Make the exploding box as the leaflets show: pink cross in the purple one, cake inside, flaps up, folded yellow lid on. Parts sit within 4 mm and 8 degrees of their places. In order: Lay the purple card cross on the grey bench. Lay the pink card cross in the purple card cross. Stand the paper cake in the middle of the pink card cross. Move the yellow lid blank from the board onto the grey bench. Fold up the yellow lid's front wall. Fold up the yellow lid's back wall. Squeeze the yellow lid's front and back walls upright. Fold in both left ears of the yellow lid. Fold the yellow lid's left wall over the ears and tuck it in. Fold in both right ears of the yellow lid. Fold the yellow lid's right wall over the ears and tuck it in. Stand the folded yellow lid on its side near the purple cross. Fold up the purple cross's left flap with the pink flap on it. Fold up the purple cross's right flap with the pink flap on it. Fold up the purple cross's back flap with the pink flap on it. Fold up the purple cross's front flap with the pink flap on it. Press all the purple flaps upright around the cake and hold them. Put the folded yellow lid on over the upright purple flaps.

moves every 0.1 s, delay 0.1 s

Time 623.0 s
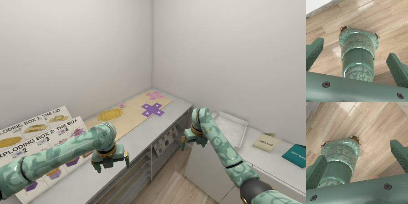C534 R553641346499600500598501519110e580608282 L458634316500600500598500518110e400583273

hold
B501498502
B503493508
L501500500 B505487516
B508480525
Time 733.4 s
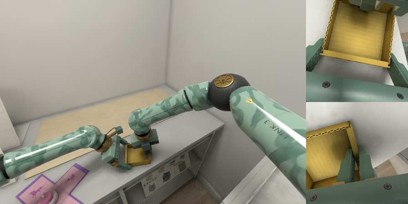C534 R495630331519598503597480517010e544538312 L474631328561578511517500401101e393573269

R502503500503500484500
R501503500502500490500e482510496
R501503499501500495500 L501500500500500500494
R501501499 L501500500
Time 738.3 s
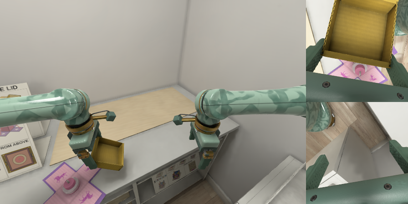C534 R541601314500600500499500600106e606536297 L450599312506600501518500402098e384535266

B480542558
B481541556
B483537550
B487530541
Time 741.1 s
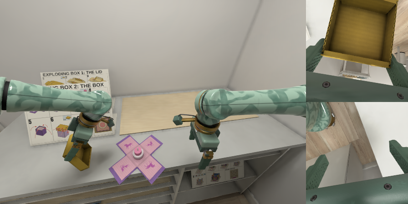C534 R541601314500600500499500600106e610536296 L422600318435573477532499405098e415526285

L495512502498499510500e514517509
L499516500500500505500e502521505
L500518499e498519503
L500515499500500500500
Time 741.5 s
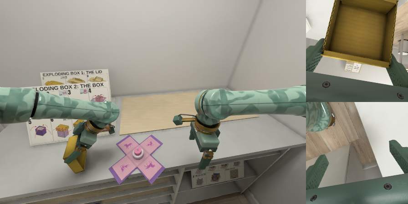C534 R541601314500600500499500600106e610536296 L419606319427563475533501406098e418534288

L501511499
L500505499
L500501499
hold
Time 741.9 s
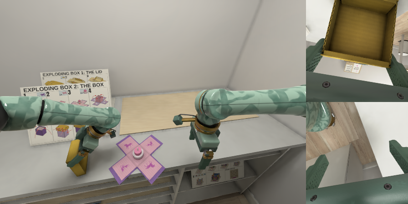C534 R541601314500600500499500600106e610536296 L419610319427563475533500406098e418536288

hold
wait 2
L499500499
hold
hold
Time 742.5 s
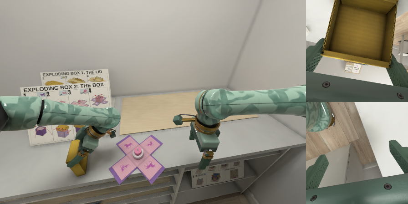C534 R541601314500600500499500600106e610536296 L419610319427564475533501406098e418536288

hold
hold
L500500499500500500511
hold
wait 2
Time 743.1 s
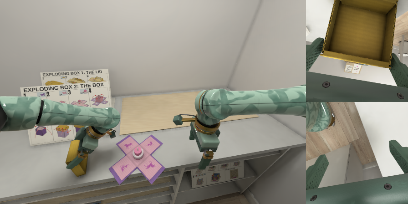C534 R541601314500600500499500600106e610536296 L419610319427564475533501406109e418536288

L502498500
L511490504
L520481507
L525477508
R497500500500499501460 L527479507501499499496
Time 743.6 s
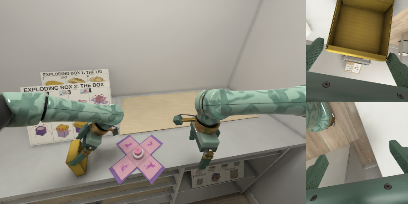C534 R541601314500600500499500600106e610536296 L425605321427564475533501406109e425532289

R481500506497493504460 L531490499506497493500
R463502512494486507460 L538502490512493485500
R449505517492480510460 L545510484518488476500
R441508520491477513460 L552515481521484469500
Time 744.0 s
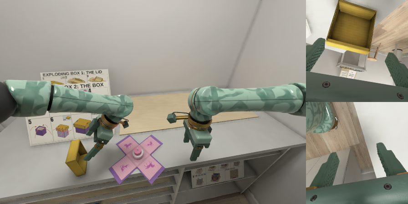C534 R532601317495600495488504599062e605537300 L438602320436574478538505408105e426528289

R439510521492476515484 L552523482521482466500e456516489
R439513521494477516500 L546531485518481466500
R438516520495477517500 L532533490512485472500
R441519517496478518500 L517530495508490481500
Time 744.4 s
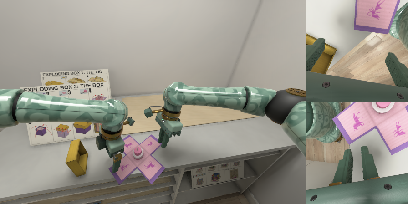C534 R503607327477594475448510585016e578551312 L462614312487599496566505425105e407537284

R453520510497483516500 L507518498504495490500
R467518503498488512500
R483511500500493507500 L501500499
R495504499501498503500
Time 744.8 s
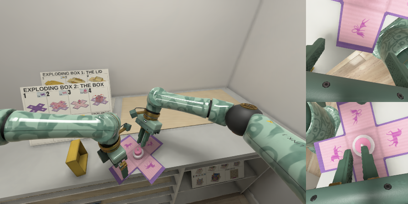C534 R485614330467587464429503571016e566561312 L465620312499600500571500430105e403542282

hold
hold
R500499500
hold
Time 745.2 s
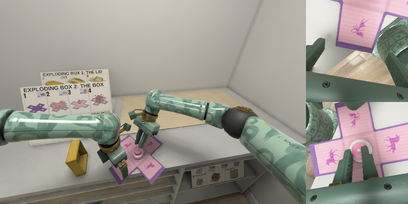C534 R484615330465586464428500569016e565562312 L465620312500600500571500430105e403542282

R498505498 L500510500500500500488
R495516496 L499528500
R494521496501499500500 L499534500
R495518497 L500526499
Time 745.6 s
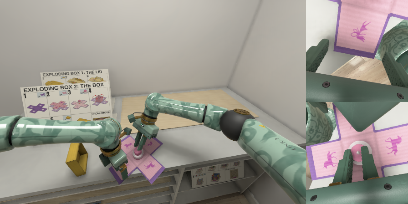C534 R482621329466587464428500569016e563566311 L465630312500600500571500430093e404548283

R498511497 L500514499
hold
R501506498 L500502500500499499500
hold
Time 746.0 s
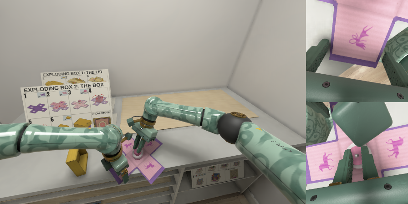C534 R481622330465587464428499569016e562567312 L465633312500600500571500430093e404551283

hold
L499502500500500500488
hold
L500501499
